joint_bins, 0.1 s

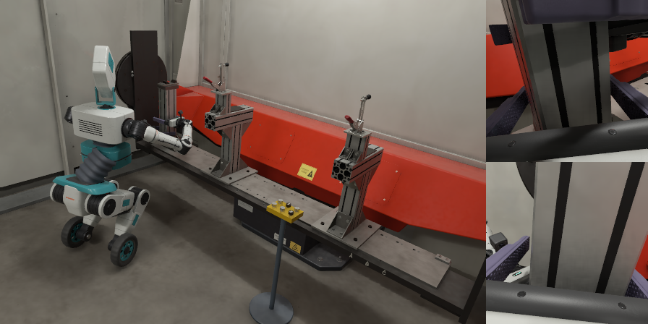R joints 56 32 -49 74 -41 51 -78, 605 -16 223, 20 98 0, 98 -20 0, 128. L joints 56 25 -79 88 -55 -16 -66, 626 -89 129, 68 -73 2, -73 -68 0, 128. Torso joints 39. Base. Camera -1539 -1501 1043, 85 33 -41, 39 -92 7

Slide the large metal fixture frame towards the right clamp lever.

128 129 126 129 130 127 127 255 127 128 128 128 128 128 128 255 129 128 128 128
